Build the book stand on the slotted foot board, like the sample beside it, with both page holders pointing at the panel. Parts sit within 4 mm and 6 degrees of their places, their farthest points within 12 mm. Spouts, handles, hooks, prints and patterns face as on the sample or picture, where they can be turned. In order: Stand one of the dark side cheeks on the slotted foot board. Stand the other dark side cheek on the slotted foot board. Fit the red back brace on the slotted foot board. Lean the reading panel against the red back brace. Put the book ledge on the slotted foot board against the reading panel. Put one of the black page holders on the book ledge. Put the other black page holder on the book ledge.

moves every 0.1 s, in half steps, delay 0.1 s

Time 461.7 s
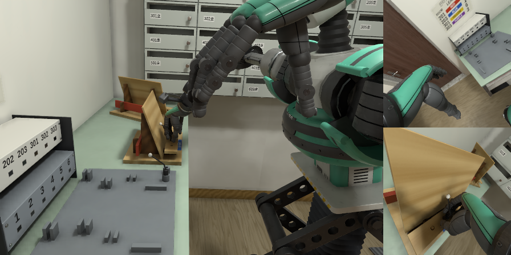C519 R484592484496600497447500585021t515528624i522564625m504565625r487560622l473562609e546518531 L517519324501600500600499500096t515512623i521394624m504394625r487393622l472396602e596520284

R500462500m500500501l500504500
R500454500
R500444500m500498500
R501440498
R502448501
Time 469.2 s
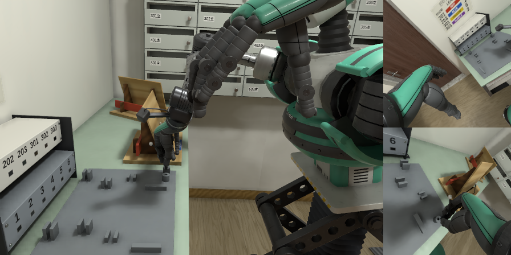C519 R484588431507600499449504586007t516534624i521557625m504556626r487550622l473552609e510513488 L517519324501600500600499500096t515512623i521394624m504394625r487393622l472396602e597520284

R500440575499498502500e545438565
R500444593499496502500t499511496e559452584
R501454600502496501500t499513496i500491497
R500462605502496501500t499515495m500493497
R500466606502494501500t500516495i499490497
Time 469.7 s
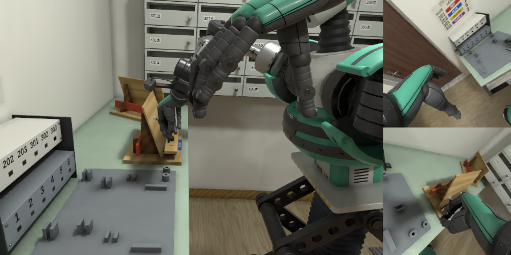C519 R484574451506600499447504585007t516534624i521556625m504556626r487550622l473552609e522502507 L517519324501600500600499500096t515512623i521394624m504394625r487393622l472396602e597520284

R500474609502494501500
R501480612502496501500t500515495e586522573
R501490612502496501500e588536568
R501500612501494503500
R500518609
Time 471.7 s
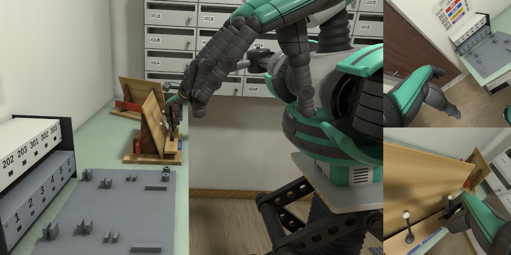C519 R483587507501600499438501579007t515534624i522556625m504555626r487550622l473552609e566523538 L517519324501600500600499500096t515512623i521394624m504394625r487393622l472396602e597520284

R500510500
R500510500
R500512500
Rt500513496m501494497
Rt500514495i499492497m501493497
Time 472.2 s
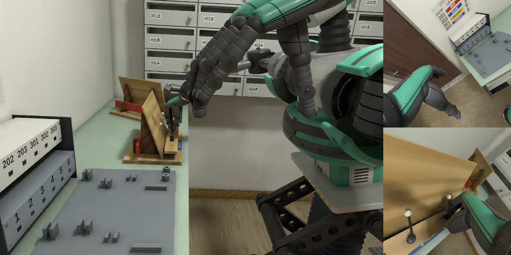C519 R482589507499600499438500578007t515533624i521555625m504555625r487550622l473552609e566524538 L517519324501600500600499500096t515512623i521394624m504394625r487393622l472396602e597520284

Rt500516495i499491497
hold
R502506501
R502512501499500502500
R502516501498502504500
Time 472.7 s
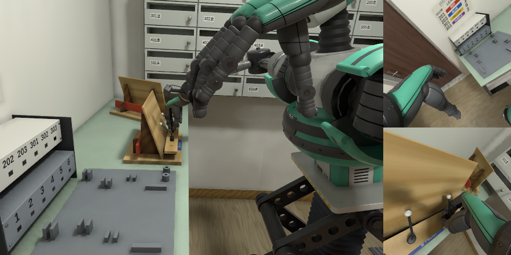C519 R482589507498600499438500578007t516534624i521555626m504555626r487550622l473552609e567524538 L517519324501600500600499500096t515512623i521394624m504394625r487393622l472396602e597520284

R502520501498502504500
R502522501498502504500
R501522503498502504500
R502522501498502504500
R502522501498502504500
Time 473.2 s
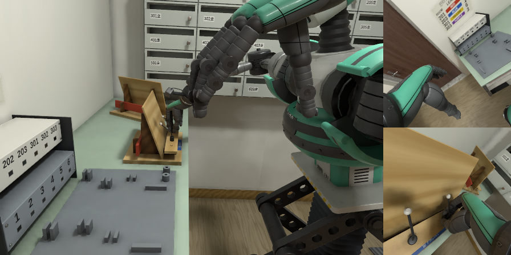C519 R483592507494600498439498579006t516534624i521555625m504555625r487550622l473552609e568525538 L517519324501600500600499500096t515512623i521394624m504394625r487393622l472396602e597520284

R502526501
R502526501498500499500t501517494m500495498
hold
hold
hold
R502514501498500499500t501508498i499496498m500497499
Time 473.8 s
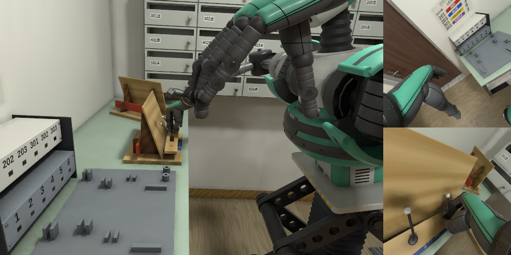C519 R483592506492600497439497579006t515534624i521555625m503555625r487550622l473552609e568525538 L517519324501600500600499500096t515512623i521394624m504394625r487393622l472396602e597520284

R502504501499500502500t500500501i500499500m500499500
R500502500t500499500i500501500m500501500r500501500l500501500
Rt500499500i500501500m500502500r500502500l500502500
Rt500498500i500502500m500503500r500503500l500503500
Rt500497500i500502500m500503500r500504500l500504500
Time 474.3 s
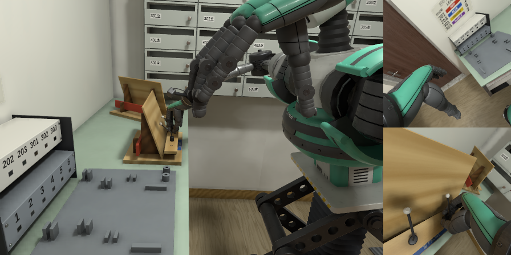C519 R483592506491600497439497579010t515532624i521557626m503557625r487551622l473553609e569526539 L517519324501600500600499500096t515512623i521394624m504394625r487393622l472396602e596520284

Rt500491500i500512499m500510500r500511500l499511500
R502500501t500489500i500510499m501510500r500515500l500513500
R502488501t500489501i500507500m501507501r500511500
R500470500t499491500r500507500l500507500
R500450500t499500500
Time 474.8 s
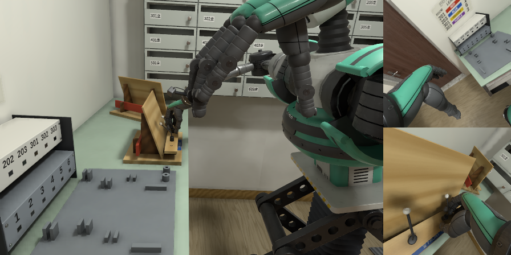C519 R483590507491600497439497579032t515521624i521568625m504568625r487566622l473567609e570526539 L517519324501600500600499500096t515512623i521394624m504394625r487393622l472396602e597520284

R501434498t500505500
R504424502
R506416506
R515412515
R523410524t500501500
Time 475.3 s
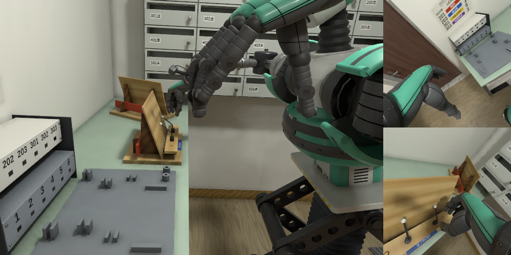C519 R484571507491600497439496579028t515525624i521568625m504568626r487568622l472570609e573525539 L517519324501600500600499500096t515512623i521394624m504394625r487393622l472396602e597520284

R526410528
R524416527
R519436519
R513458514
R505478507
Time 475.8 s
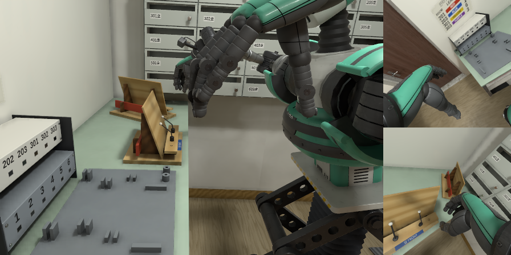C519 R490550513491600497439496579027t515526624i521568625m504568626r487568622l472570609e579527539 L517519324501600500600499500096t515512623i521394624m504394625r487393622l472396602e597520284

hold
hold
hold
hold
hold
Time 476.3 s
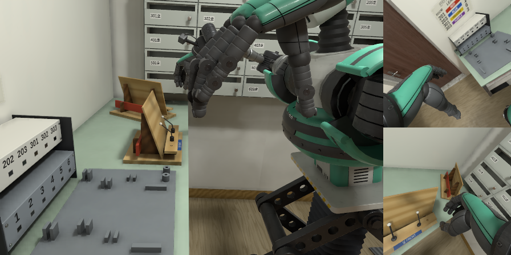C519 R490549514491600497439496579027t515526624i521568625m504568626r487568622l472570609e579527539 L517519324501600500600499500096t515512623i521394624m504394625r487393622l472396602e597520284

hold
hold
hold
hold
hold
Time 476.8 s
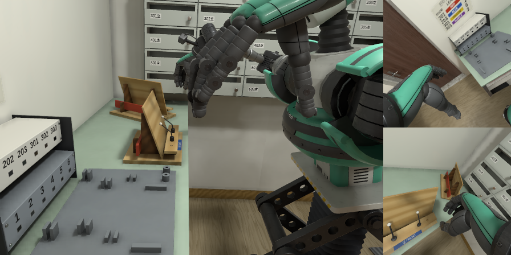C519 R490549514491600497439496579027t515526624i521568625m504568626r487568622l472570609e579526539 L517519324501600500600499500096t515512623i521394624m504394625r487393622l472396602e597520284

done
